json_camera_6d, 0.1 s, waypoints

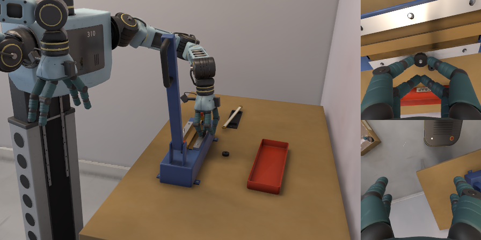R -279 -24 914, -3 92 38, 57 -30 77, 112, tips 19 -66 131, 19 66 131, -19 66 131, -19 -66 131. L 93 38 1338, 8 94 33, 44 -33 83, 19, tips 19 17 130, 19 -18 131, -19 -6 127, -19 6 127. Base. Camera 640, 3 -92 -38
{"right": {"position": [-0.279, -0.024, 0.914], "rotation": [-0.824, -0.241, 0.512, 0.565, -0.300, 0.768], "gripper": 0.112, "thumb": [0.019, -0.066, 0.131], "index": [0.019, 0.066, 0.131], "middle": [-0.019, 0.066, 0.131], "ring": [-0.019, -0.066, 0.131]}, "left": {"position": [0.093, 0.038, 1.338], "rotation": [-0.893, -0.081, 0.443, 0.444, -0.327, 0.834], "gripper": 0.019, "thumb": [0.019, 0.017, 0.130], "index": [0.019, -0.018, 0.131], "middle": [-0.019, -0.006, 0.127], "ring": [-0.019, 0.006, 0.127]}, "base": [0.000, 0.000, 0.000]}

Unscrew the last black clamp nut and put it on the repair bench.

{"right": {"position": [-0.280, -0.024, 0.915], "rotation": [-0.824, -0.240, 0.513, 0.565, -0.300, 0.768], "gripper": 0.112, "thumb": [0.019, -0.066, 0.131], "index": [0.019, 0.066, 0.131], "middle": [-0.019, 0.066, 0.131], "ring": [-0.019, -0.066, 0.131]}, "left": {"position": [0.095, 0.036, 1.344], "rotation": [-0.986, 0.030, 0.165, 0.143, -0.372, 0.917], "gripper": 0.004, "thumb": [0.019, 0.005, 0.126], "index": [0.019, 0.003, 0.122], "middle": [-0.019, 0.002, 0.123], "ring": [-0.019, -0.002, 0.123]}, "base": [0.000, 0.000, 0.000]}
